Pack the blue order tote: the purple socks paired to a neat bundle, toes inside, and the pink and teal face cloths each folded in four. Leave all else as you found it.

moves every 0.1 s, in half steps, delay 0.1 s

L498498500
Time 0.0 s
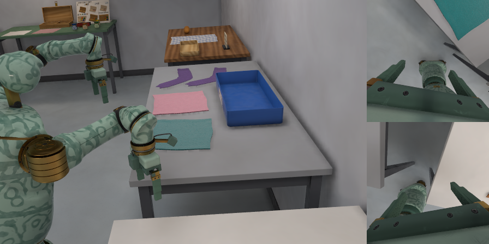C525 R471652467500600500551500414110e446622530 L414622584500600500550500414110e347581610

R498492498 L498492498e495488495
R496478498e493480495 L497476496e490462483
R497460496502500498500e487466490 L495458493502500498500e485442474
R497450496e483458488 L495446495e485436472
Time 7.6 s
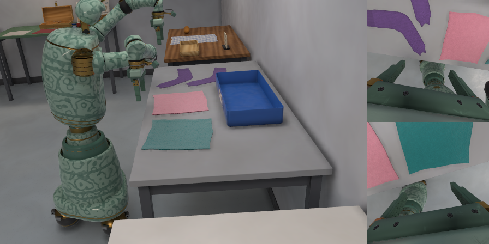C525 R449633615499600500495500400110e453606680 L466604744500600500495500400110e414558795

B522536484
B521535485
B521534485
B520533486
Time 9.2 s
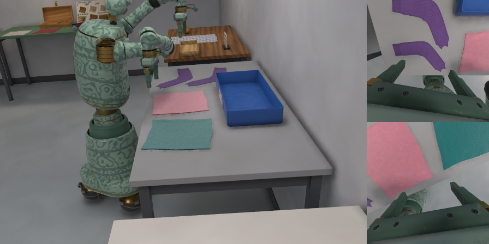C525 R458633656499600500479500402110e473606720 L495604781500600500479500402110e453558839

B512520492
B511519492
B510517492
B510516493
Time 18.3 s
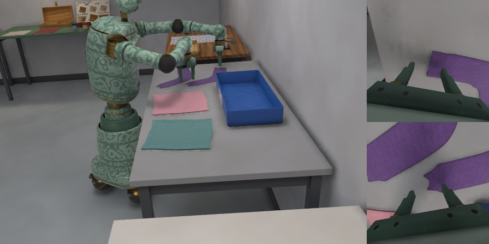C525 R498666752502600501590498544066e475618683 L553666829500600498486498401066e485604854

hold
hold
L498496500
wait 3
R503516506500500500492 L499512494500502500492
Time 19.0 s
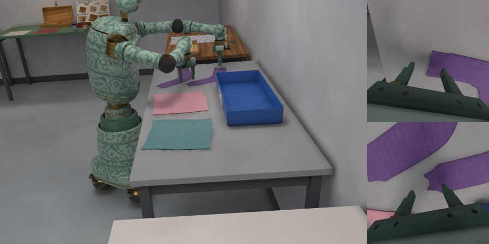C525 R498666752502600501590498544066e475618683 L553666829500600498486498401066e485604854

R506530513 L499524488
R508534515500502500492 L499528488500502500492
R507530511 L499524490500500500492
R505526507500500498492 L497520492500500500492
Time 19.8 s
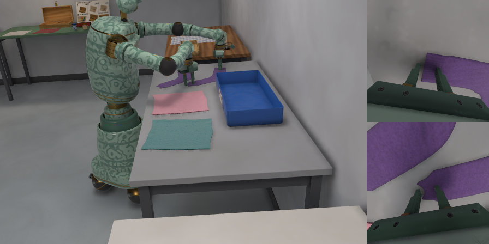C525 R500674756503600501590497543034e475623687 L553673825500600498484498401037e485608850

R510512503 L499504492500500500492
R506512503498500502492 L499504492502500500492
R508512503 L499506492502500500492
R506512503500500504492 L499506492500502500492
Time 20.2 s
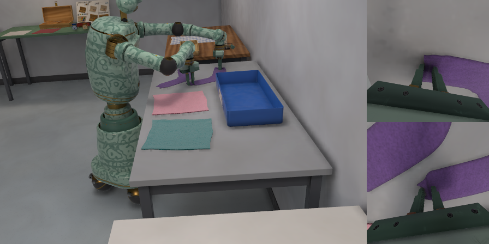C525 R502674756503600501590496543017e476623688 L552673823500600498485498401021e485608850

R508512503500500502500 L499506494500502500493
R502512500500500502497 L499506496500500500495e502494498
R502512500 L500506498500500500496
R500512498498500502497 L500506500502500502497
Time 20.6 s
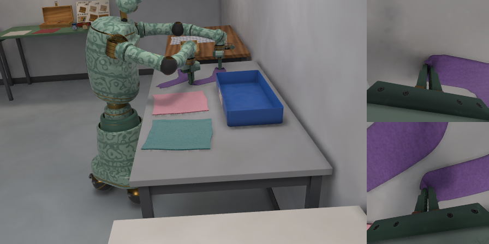C525 R503674757503600501590497543005e476623689 L552673821500600497484497401007e486607850

hold
L500506502500500500500
hold
L500506502500500500497
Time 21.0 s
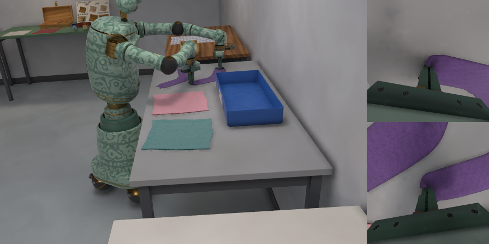C525 R504674757503600501590497543002e477623689 L552673821500600498484498401003e486607849

R498508498 L498502502
R492484499 L490478503502498500500
R484456498500498502500 L481450504
R480432500500496500500 L473430505500496500500
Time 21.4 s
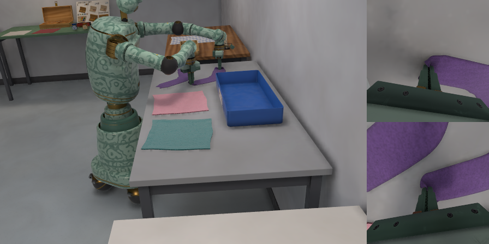C525 R503673757502600500590498543002e477622689 L552672821500600498484498401003e485605852

R476430499500494500500 L465430506500496502500
R468440496500492502500 L449440508500494502500
R461450491500490502500 L433448508500490502500
R449462488500488500500 L412460509498486502500
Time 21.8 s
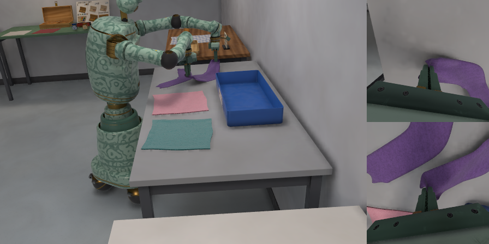C525 R498659756502600501588498547002e478614687 L544658823501600498488498401003e482596863

R443478485500486500500 L400476510500484502500e459460573
R441492485500484502500 L394490513500484502500e457466567
R441502485500484502500 L396500513500484504500
R441512489500486502500 L400510514500486504500
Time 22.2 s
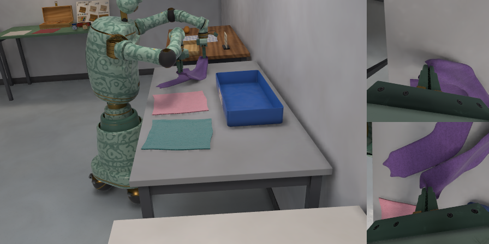C525 R487653753503600501583497556002e476611682 L524652825502600498498498400003e474587879

R442520495500488502500 L408518513500486502500
R445528501498490500500 L422530512500490502500
R449536506498492500500 L434536514500492502500
R455542508 L446542515
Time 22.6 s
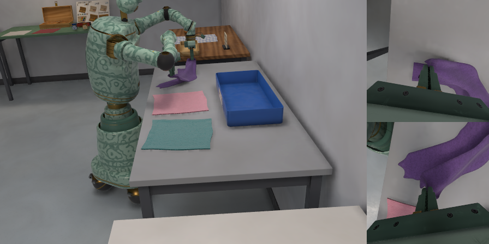C525 R474657752502600501578498563002e474615680 L505656828501600498508498400003e466587890

R458544511500498500500 L456542513
R462538511500498500500 L460538511500498502500
R466532512 L462534511
R466528512 L465528510500498500500
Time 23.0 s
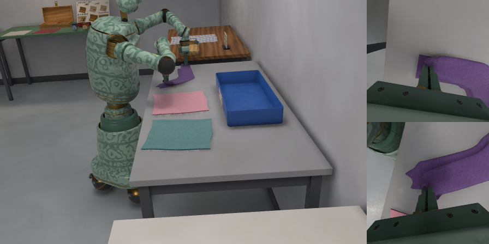C525 R465667754502600501576498565002e474621683 L495665831500600498511498401003e462591895

R469522510 L469520508
R481512506 L481512506
L494504503
hold
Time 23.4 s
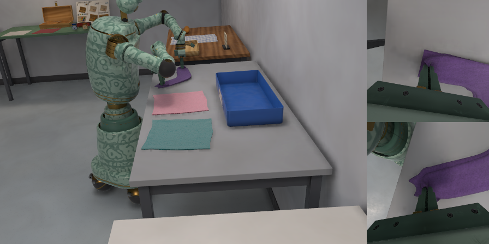C525 R459671756502600501576498565002e474625686 L489670833500600498511498401003e459594897

R498500500500498500500
R498496500500498500540 L500496500500500500540
R496486498500500500540 L500486504500500500540
R493476493500500500540 L499474508500500500540
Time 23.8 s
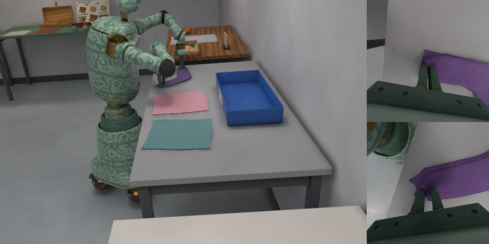C525 R459671756502600501575498566032e474625686 L489670833500600498511498401020e459594898

R491472491498500502533 L499470512500500500540
R489474489497500506500 L500472516
R486480484495500509500 L501482522498500500500
R485488478493500511500 L503492525496500500500
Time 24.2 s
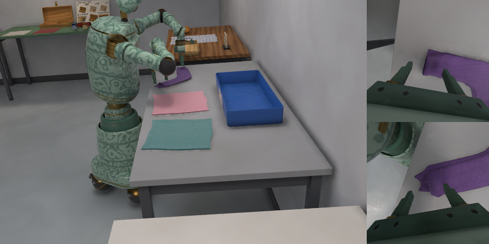C525 R457665754499600500575501566075e475622685 L489664836500600497511497401076e456592900

R492494487 L502496516
R497498496
L500500500
hold
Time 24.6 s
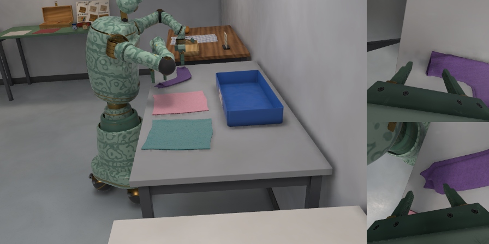C525 R455664751495600497575506566075e475621684 L490663839500600496511496401076e452592902

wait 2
R500500500
hold
R500500498
hold
R500500500
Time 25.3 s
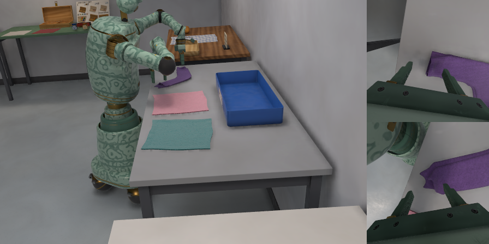C525 R456664751495600497575506566075e474621684 L489663839500600496511496401076e453592902

hold
R501508504502500498492 L499510496500500500492
R502524512505502495500 L496526487500502500500
R502536514505504493492 L494534483500502500492
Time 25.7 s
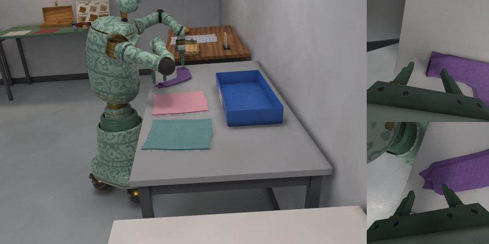C525 R456666752496600498576504565067e474622684 L489665838500600496511496401068e453593902

R502536512503504492500 L494534485500502500500
R503530510503502492492 L495528489498502500492
R503524506505500495500e496504498 L497524492
R505516505505500495492e499496496 L499516492500500498492
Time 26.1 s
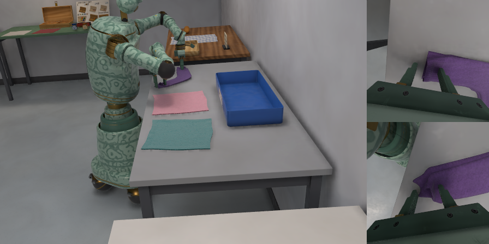C525 R457673755502600501577498564051e473627685 L488672835500600495509495401052e456596900

R507512505 L501506492
R507510505500500500492 L501504492500500500492
R509510505 L503504490
R505510505498500502492 L501504492500500500492
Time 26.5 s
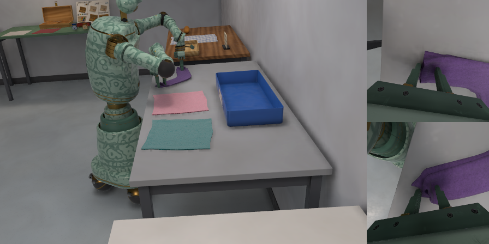C525 R458673756505600503577495564035e474625685 L488673833501600495509495401036e458597899

R507510505 L501504490
R505510505500500502492 L501504492502500502492
R507510505500500502500 L501504492
R507510505498500504492 L501504492502500500492
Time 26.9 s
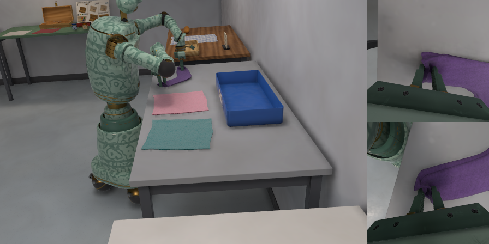C525 R460673757505600503577494564019e474625685 L489673831500600495509495401020e459596898

R509512507 L501504492
R506512503500500502495 L501504494500500500495
hold
R500512500498500500497 L500504498500500500497
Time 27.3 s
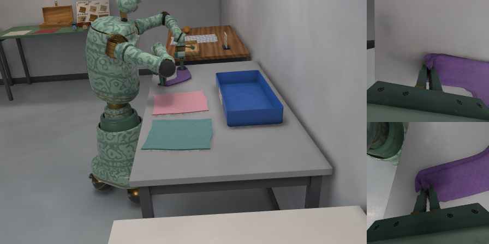C525 R461673758504600503577495564008e475625686 L489673830501600496509495401008e461596896

hold
R500512498500500502500
hold
R500512498498500502497 L500506500500500502497
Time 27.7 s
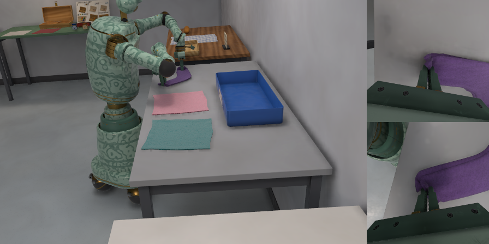C525 R461673759504600503577495564006e475625686 L489673830501600496509495401005e461596896

R500512498498500502500
hold
R502498500496496503500 L500504500498500500500
R505474507491492507500 L502500500494500499500
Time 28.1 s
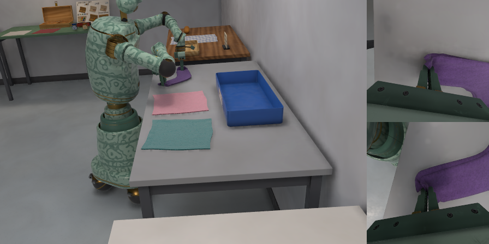C525 R461673758504600503577495564004e475625686 L489673830500600495509495401004e461596896

R516452518487488510500 L500498502490500499500
R527440530484484512500 L500496502488500499500
R533444542482484512500 L500494500488500499500
R540458551484484512500 L500494500490500499500
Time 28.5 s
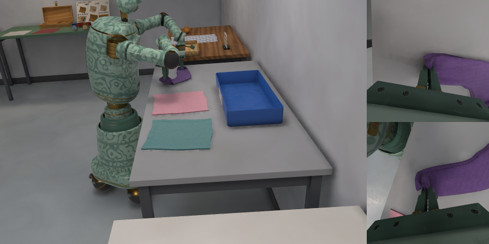C525 R466663763496600492570508571004e480617695 L489672830501599488509488401004e458597899

R546476554486484512500 L498492500490500499500
R549496557486484512500 L498492500490500499500
R546516552486484514500 L500494500488498499500
R541534545486484514500 L500494500488500499500
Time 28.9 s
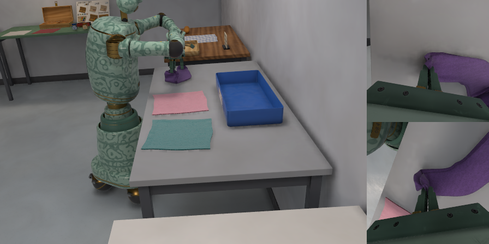C525 R476660775488597479559524577004e485607712 L489671830502598481509480402004e454598902

R530544532488484513500 L498494500490500499500
R518548518489486511500 L498492498490500501500
R509538509493492507500 L500494500492500501500
R502520502498496504500 L500498500494500499500
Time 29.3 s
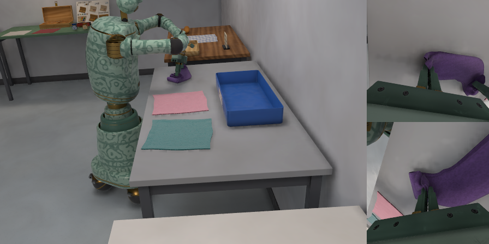C525 R481669781481593468548537580004e484607727 L489669830502596473509473404004e450600905

R498506498500498500500
hold
R500500500
R500496500500500500540
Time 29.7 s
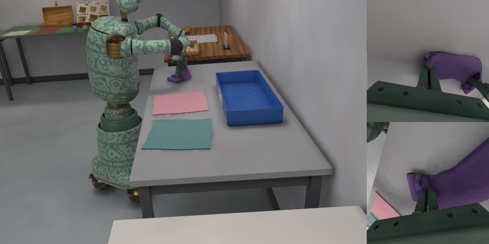C525 R481670782481593468547538580004e484608728 L489669830503596471509471405004e449600905

R500472502502500500540
R502446502504500499538 L498498500
R506438485504500497500
R511444459507500495500
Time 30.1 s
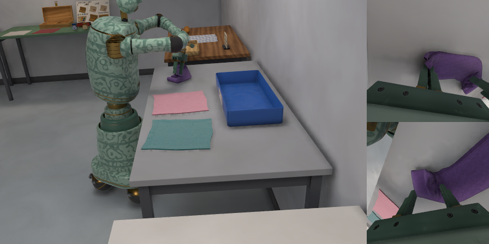C525 R482662782482593470547535581059e484604727 L489669830503596471509471405004e449600905

R515458431509500495500 L500498498502502500500
R515468411511500493500 L499496494506504499500
R517478399511500493500e486494383 L496484483515510494500
R517482393511500495500e475496378 L493468473522516489500
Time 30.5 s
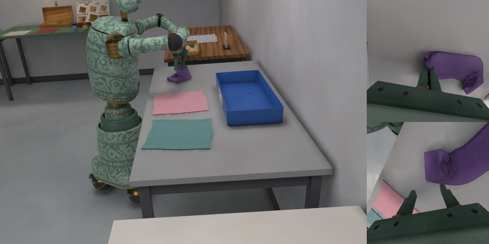C525 R485654766487596477548527583059e484598710 L489669829503597474506474404004e450600905

R518486385511500495500e463494376 L492454455528518489500
R519486383511500493500e451492379 L491446440528518489500e574432423
R519488383509500493500e440492384 L489448428527520491500
R518488385509500493500e432496395 L486456422525520493500
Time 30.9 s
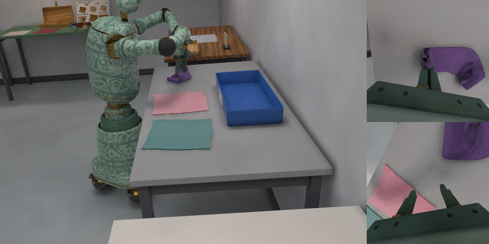C525 R490651742491599486549517585059e477597683 L487659818509599493492494401004e462589894

R518490391509500493500 L486468416525518495500
R517490395509500493500 L487476412523516495500
R515490399509498495500 L485486411523516495500
R514490407509500495500 L485496411525518497500
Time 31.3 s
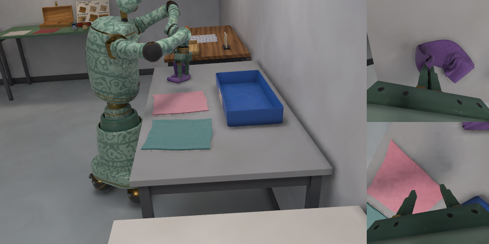C525 R494649718496600493550508586059e461597662 L484652800514599510479513403004e476575867

R512492421509500493500 L485508411527518497500
R510494435507500495500 L486518416527518497500
R505496460504500497500 L487532428527520497500e498518367
L489542442528520499500e494536382
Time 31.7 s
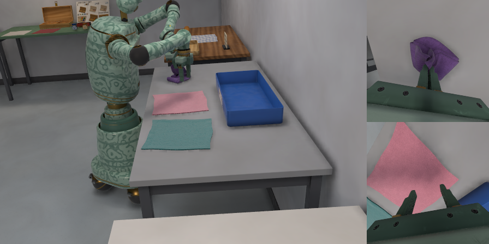C525 R497647702500600499550501587059e447597651 L481655781518594529467533412004e480571834

L493548461528518499500
L495548473524516501500
L498530488514510500500
L498510498
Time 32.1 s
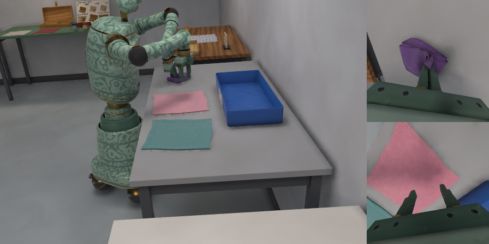C525 R497647701500600500550500587059e446598650 L479665772522587544457549424004e478579812

hold
hold
R497476510499500496531 L499472496498500502540
R491456523499500492500 L497444496496500501540
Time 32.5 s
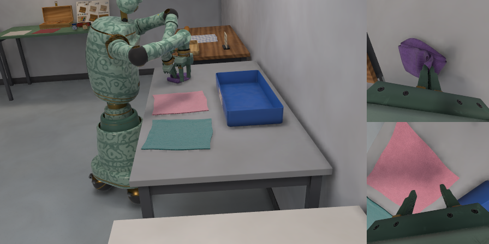C525 R497647701500600500550500587059e446598650 L479665772522587544456549425005e477580810

R482464550498500488500 L499436512494500503532
R475484573498500488500 L504444531491500505500
R473498589498500488500 L513458556487500506500e515476593
R470504595498500488500 L519470575485500508500e518492613
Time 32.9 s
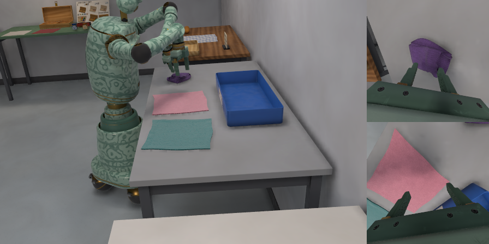C525 R493640714510600498550497587090e449595652 L480652776520590539455544422050e477571818

R465506602498500488500 L521480589485500508500e512498630
R465508606500500486500 L522486595485500508500e503508637
R465510604500500486500 L526490600485500508500e492520642
R467510601498500488500 L527492604485500508500e478526644
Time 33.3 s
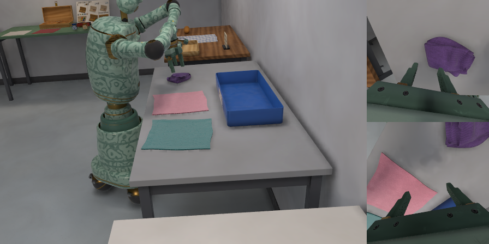C525 R485642736520598496549493587090e463595664 L485648796515595527452531418050e479571846

R468512597498500488500 L525496604485498508500e467534639
R468514593499500488500 L526496602487498508500e454536627
R469518587499500488500 L524498598487500508500e448542612
R474522579499500488500 L525496594487500508500
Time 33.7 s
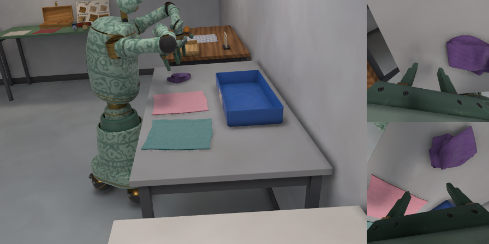C525 R478645757529595495549490587090e478595686 L491647818508598515451517415050e472578876

R478534564499500492500 L523496590487500506500
R484546546499500494500 L522498585487500506500
R491554525501498494500e507512539 L519498577487500506500
R497556508e502502516 L516498564489500507500
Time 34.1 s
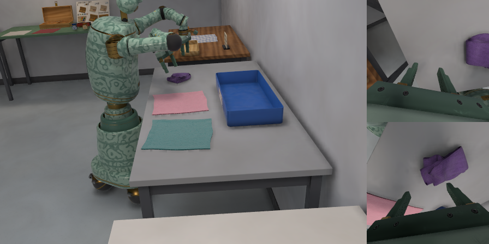C525 R474654769535593493548488587090e484597706 L497647838502600504450505414050e459586896

R498536500e499500506 L509496537494498503500
hold
R498498498500500500500 L500500500
L498500500
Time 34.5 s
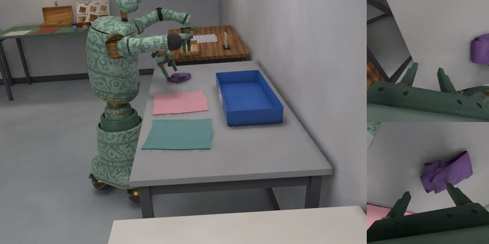C525 R474660770536593494547487587090e484597708 L498646844500600500450500413050e452589902

R502504500500500500492
R510530501500504500500
R516556500500506500500e501518508
R514558504500504500492e502508514
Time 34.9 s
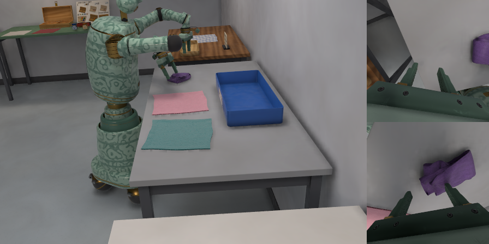C525 R475665770536593493549487586082e484599708 L498646844500600500451500413050e453589902

R507544507e502502516
R503524506500500500492e501502512
R503508506e501500506
R505510507500500500492
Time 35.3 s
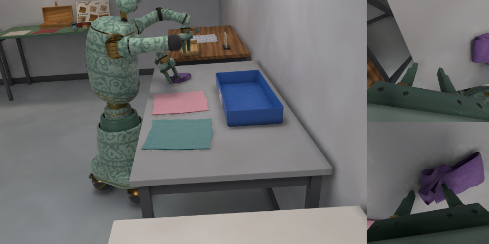C525 R477672771536593493550487585067e485599711 L498646844500600500451500413050e453589902

R505508509
R503508506498500502492
R505508507
R503508504498500504492
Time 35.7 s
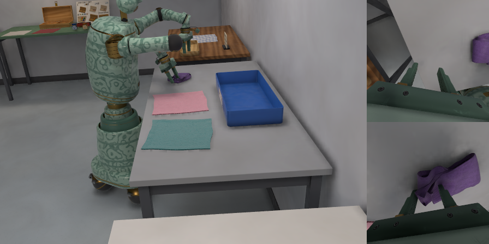C525 R478672773537593494550486585051e485599713 L498646844500600500451500413050e453589902

R503508506
R503510504498500502492
R505510507
R503510504498500502492
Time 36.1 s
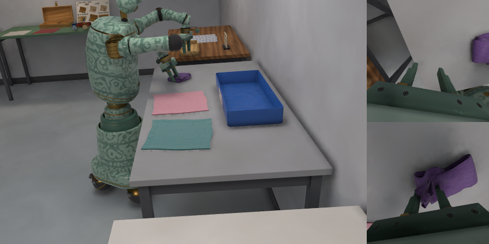C525 R479672775537593494550485585036e485600714 L498646844500600500451500413050e453589902

R505510507
R503510504498498504492
R505512507
R503512504498500502492
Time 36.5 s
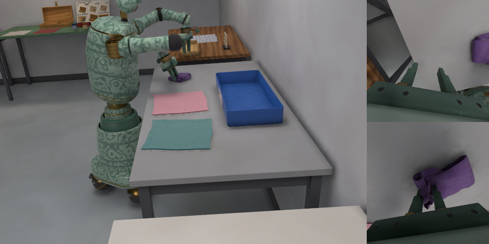C525 R480671776537593494550486585022e485600715 L498646844500600500451500413050e453589902

R505512505
R504512502498500502492
hold
R500512498498500504494
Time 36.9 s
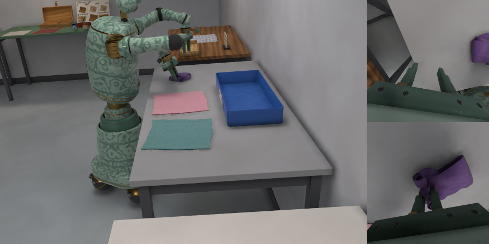C525 R481671777537593494550485585014e485600716 L498646844500600500451500413050e453589902

hold
hold
hold
R514468484496494501495
R530424469496488503500
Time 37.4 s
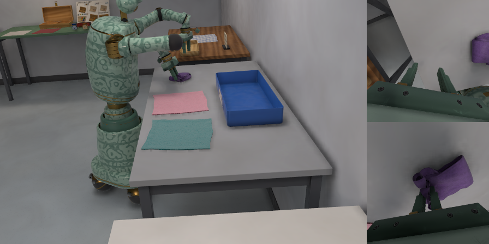C525 R481671777537593494550486585012e485600716 L498646844500600500451500413050e453589902

R536398466496486503500
R534392466496486501500
R534392468496486501496
R536392466496486501500
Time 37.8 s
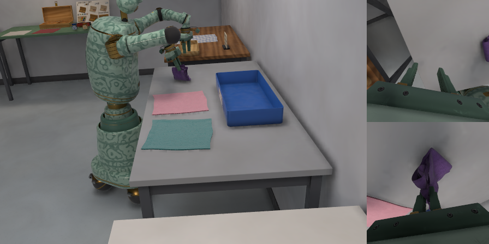C525 R488652771536593494542489590010e482586704 L498646844500600500451500413050e453589902

R543398465496484501500
R549404464496484501500
R561416461496484501500
R574428459496484501500
